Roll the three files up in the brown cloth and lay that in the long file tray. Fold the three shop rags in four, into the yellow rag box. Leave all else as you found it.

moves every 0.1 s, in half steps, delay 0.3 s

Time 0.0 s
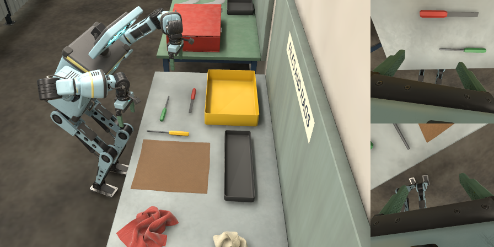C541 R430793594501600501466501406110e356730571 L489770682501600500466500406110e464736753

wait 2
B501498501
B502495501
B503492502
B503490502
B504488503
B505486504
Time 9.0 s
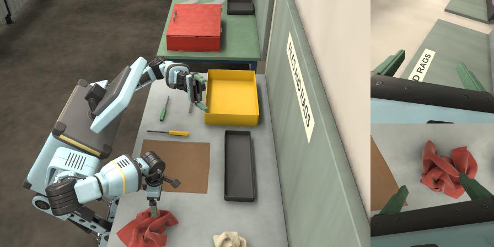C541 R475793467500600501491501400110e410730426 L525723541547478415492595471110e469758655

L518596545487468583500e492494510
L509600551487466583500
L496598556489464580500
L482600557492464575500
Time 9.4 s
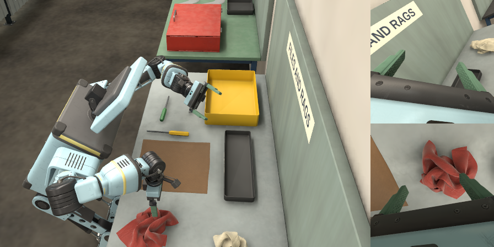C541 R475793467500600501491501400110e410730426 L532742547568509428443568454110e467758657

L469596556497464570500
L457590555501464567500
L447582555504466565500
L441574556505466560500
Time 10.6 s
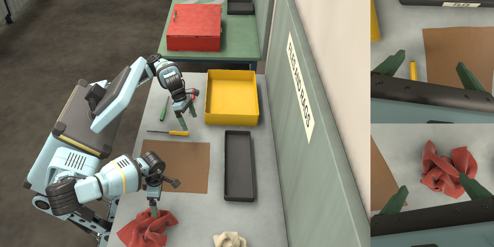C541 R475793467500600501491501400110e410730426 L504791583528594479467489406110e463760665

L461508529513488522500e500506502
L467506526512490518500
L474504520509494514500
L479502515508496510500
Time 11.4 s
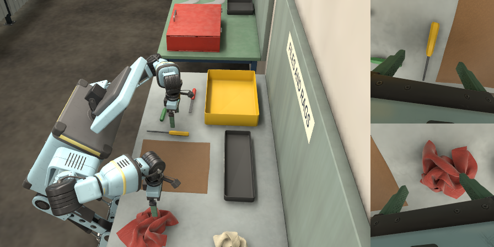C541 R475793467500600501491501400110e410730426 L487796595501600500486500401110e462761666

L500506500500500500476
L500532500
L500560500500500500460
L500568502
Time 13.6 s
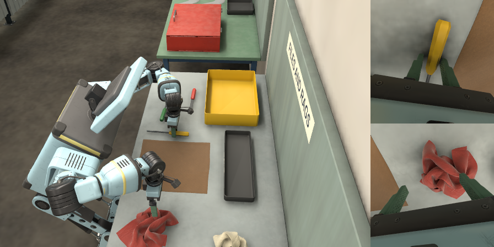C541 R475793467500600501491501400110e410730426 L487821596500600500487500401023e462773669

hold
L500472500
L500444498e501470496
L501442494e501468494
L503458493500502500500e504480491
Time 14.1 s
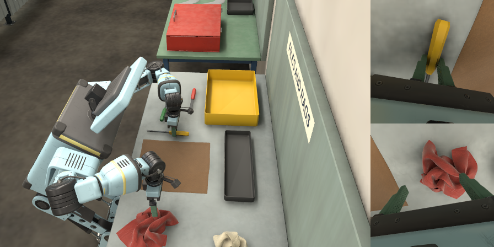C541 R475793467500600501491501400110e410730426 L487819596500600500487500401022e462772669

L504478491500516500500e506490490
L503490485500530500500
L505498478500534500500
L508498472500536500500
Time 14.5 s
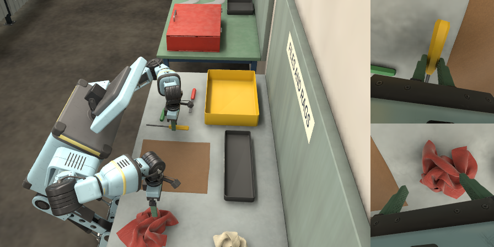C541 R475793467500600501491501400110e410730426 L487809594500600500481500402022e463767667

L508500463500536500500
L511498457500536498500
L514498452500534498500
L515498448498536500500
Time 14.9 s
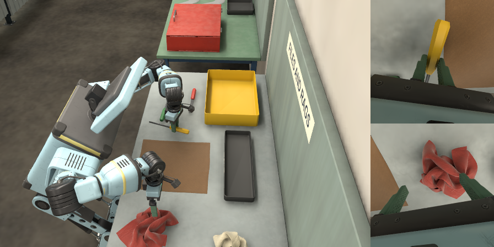C541 R475793467500600501491501400110e410730426 L488809588500600500455500410022e467768661

L515498446498536500500e524492452
L516500443500536500500
L516498441500536498500
L515498439500534498500
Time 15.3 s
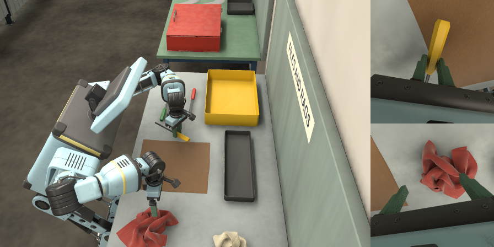C541 R475793467500600501491501400110e410730426 L491808577500600500433500426022e473767651

L517498437500534500500
L517500437500536500500
L518500441498536498500
L516500443498536498500
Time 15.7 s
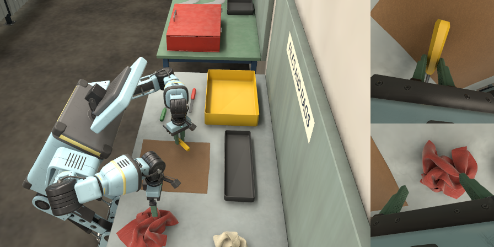C541 R475793467500600501491501400110e410730426 L495808563500600500415500447022e478767637

L514500444500536500500e508492445
L515500446500536500500e506490443
L514498450500534498500e503500450
L511498457500534498500e503504456
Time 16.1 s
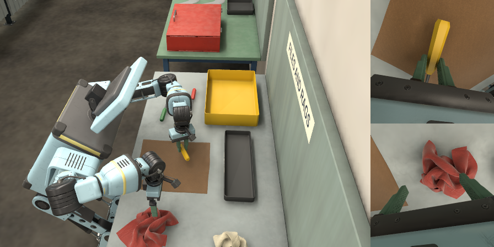C541 R475793467500600501491501400110e410730426 L498808550500600500404500473022e481767624

L510500463500536500500e500500463
L509502467500534500500
L506514472500520500500
L505528476
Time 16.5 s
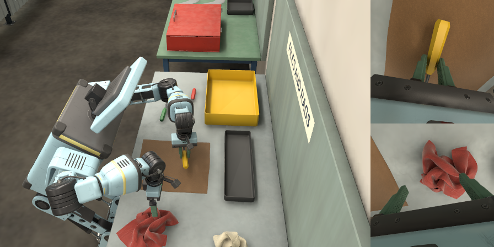C541 R475793467500600501491501400110e410730426 L501808540500600500400500499022e481767614

L504538481
L503540487
L503534493
L502522498
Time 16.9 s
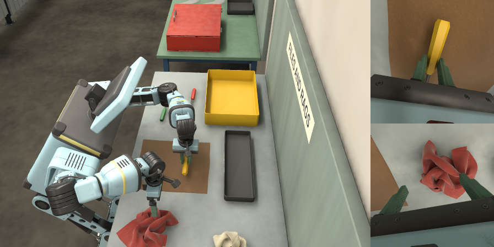C541 R475793467500600501491501400110e410730426 L502814535500600501400500508022e481769608

L500514500
L498510500
hold
L500500500
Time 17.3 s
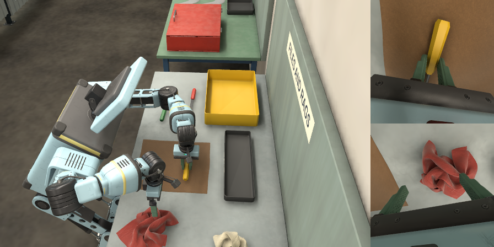C541 R475793467500600501491501400110e410730426 L502819534500600500400500508022e482773608

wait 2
L500500500
L500502500500502500517
hold
L500502500
hold
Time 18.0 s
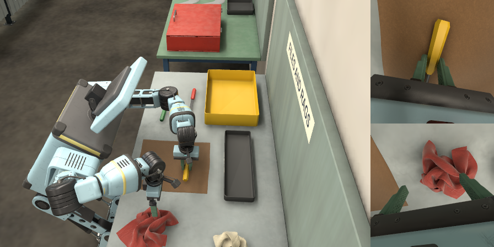C541 R475793467500600501491501400110e410730426 L502820534500600500400500508022e482773608

hold
hold
L498470502498498500503
L499442504498498500506
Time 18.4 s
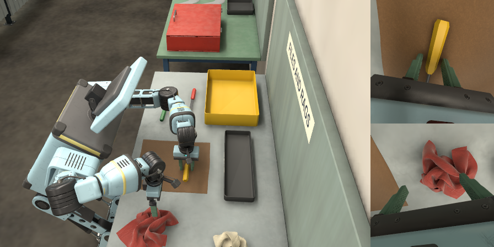C541 R475793467500600501491501400110e410730426 L502820534500600500400500509039e482773608

L499442506e496462501
L498456509
L495474515502502500500
L493490524
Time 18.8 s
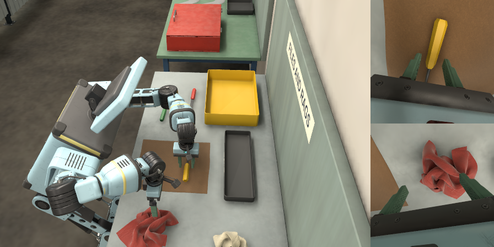C541 R475793467500600501491501400110e410730426 L502812535500600499400500508045e481768609

L489496535
L486496548
L482496559500502500500
L478496566
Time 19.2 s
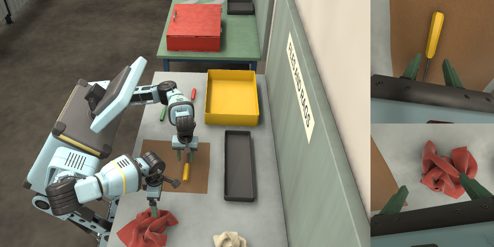C541 R475793467500600501491501400110e410730426 L501808539500600500400500509045e481766614

L476498575
L473498584e484500585
L471498590500502502500e477498591
L468498595
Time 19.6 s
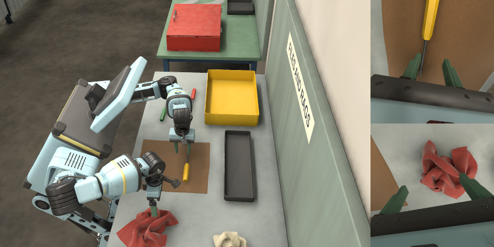C541 R475793467500600501491501400110e410730426 L497807552501600500401501510045e480768629

L468498597
L469498599500502500500
L467498601
L466498604500502502500
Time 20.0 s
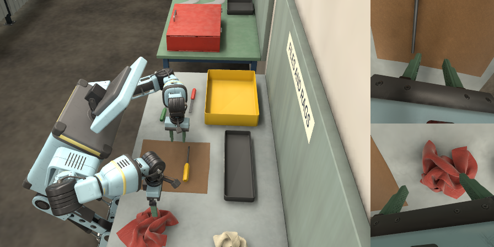C541 R475793467500600501491501400110e410730426 L490806573500600500401500511045e474768650

L467498600e433504588
L469498599
L470498595
L473500590500502500500
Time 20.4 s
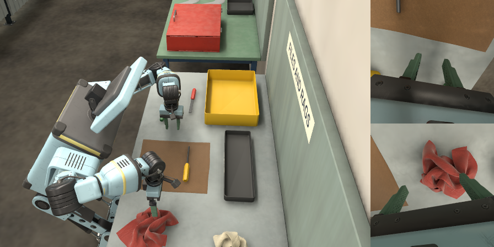C541 R475793467500600501491501400110e410730426 L483806595500600500401500512045e461771670

L476500585
L476498579500502502503
L479498570
L483500561
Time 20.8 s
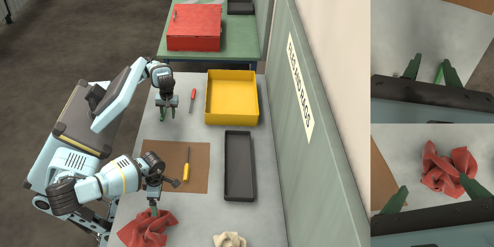C541 R475793467500600501491501400110e410730426 L477806616501600499401501513045e444774685

L486500550
L489502541502502500500
L493516532
L495532526500500500497
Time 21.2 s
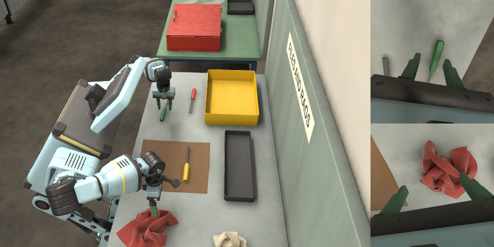C541 R475793467500600501491501400110e410730426 L473806631500600499401500514048e430776692

L496544519
L497548513500500500496
L499542506
L500532502
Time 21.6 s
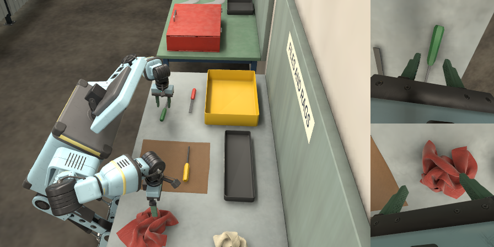C541 R475793467500600501491501400110e410730426 L471810638500600500401500514045e423777695

L500524500
L500518500
L500510500
hold
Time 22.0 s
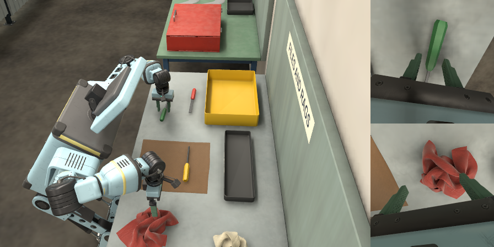C541 R475793467500600501491501400110e410730426 L471819639500600500401500515044e420779696

hold
L500500500500500500465
hold
hold
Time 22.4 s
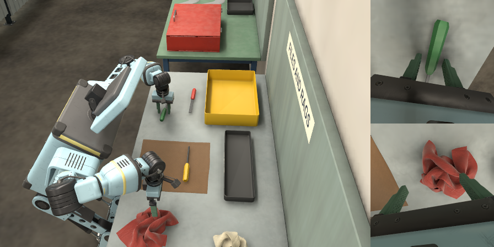C541 R475793467500600501491501400110e410730426 L471821639500600500401500515044e420779696

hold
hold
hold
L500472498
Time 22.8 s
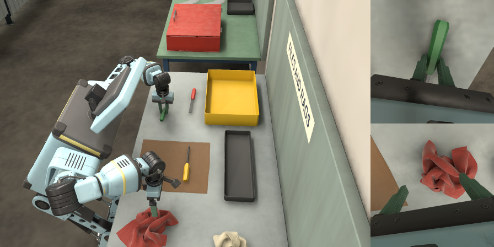C541 R475793467500600501491501400110e410730426 L471821639500600500401500515022e420779696

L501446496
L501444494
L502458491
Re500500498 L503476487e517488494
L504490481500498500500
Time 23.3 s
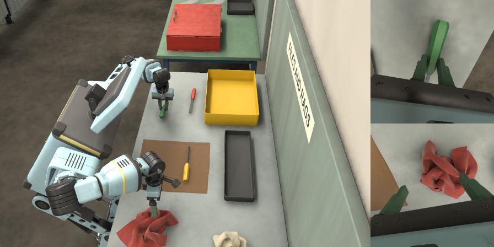C541 R475793467500600501491501400110e410730426 L471812638500600500401500515023e422778695

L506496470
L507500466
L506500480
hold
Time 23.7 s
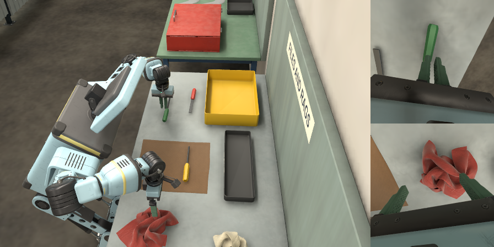C541 R475793467500600501491501400110e410730426 L472809634500600500401500514009e428776693

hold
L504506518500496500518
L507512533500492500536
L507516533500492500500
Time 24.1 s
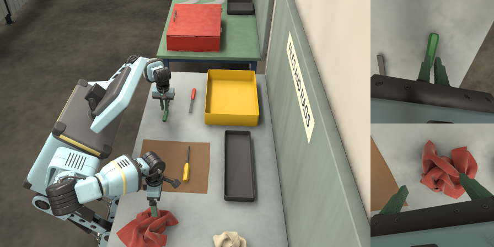C541 R475793467500600501491501400110e410730426 L473809631500600500401500514009e430776692

L505520523500492500500
L503526512
L501532504
L500534502
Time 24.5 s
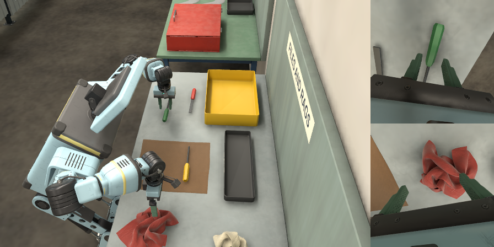C541 R475793467500600501491501400110e410730426 L474812638500600500400500508045e425777694

L500532502
L500524500
L500516500
L500510500
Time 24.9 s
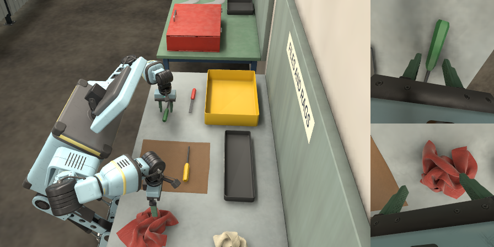C541 R475793467500600501491501400110e410730426 L475819638500600500400500507045e423779695

L500508500
hold
hold
hold
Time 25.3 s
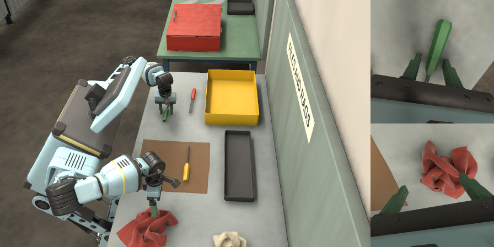C541 R475793467500600501491501400110e410730426 L475822638500600500400500507045e423779695

L500502500500500500493
hold
L500502500500500502493
hold
L498502500500500502493
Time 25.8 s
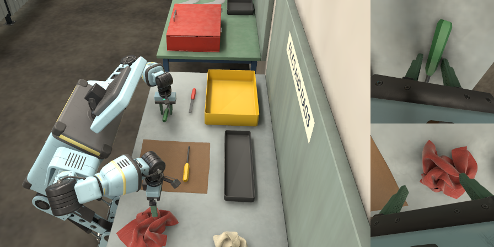C541 R475793467500600501491501400110e410730426 L475822638501600500400501507038e423779695

hold
L498502500500500500493
hold
hold
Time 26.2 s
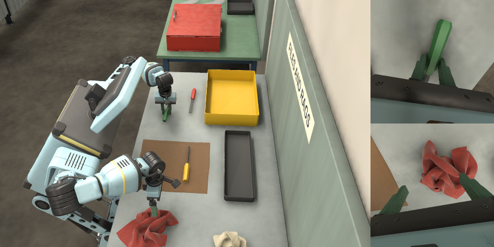C541 R475793467500600501491501400110e410730426 L475822638500600500400500507025e423779695

hold
L500502500500500502493
L500502500500500502504
hold
hold
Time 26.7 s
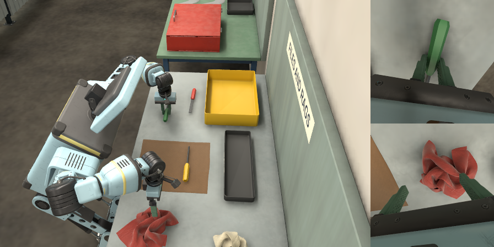C541 R475793467500600501491501400110e410730426 L475822638501600500400501507023e423779695

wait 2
L500486498
L500468498
L502458498
L502460498
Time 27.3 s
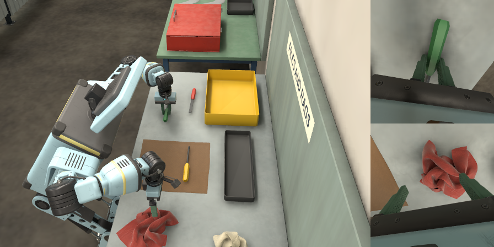C541 R475793467500600501491501400110e410730426 L475821638500600500400500507023e424779695

L502470498
L501480496
L502488489
L504492481
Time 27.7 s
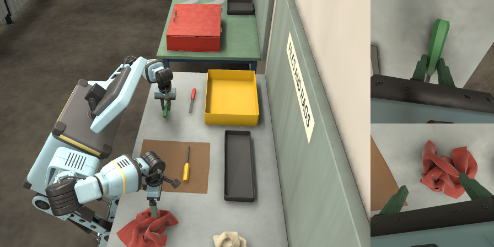C541 R475793467500600501491501400110e410730426 L475813638500600500400500507023e426778694

L505496468
L509498455e540492485
L510498443e551490479
L512496434
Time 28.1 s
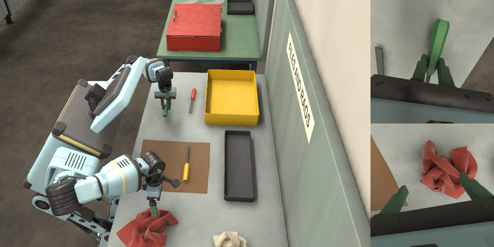C541 R475793467500600501491501400110e410730426 L475811633500600500400500507023e430777692

L514498423
L516498415
L517498408
L518498404e578488434
